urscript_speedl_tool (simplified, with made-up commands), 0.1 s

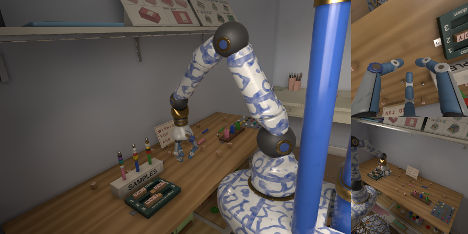R -1 460 821, 1 100 -1, -99 2 11, 31, tips 0 -23 146, 21 12 147, -20 12 146. Base. Camera 546, -3 32 95, 100 9 0

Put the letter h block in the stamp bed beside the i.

speedl(in_tool([-0.241, -0.165, -0.001, -0.10, 0.00, 1.23]), a=5)
rq_move(200)
set_thumb([0.000, 0.000, 0.000])
set_index([0.000, 0.000, 0.000])
set_middle([0.000, 0.000, 0.000])
set_base([0.000, 0.000, 0.00])
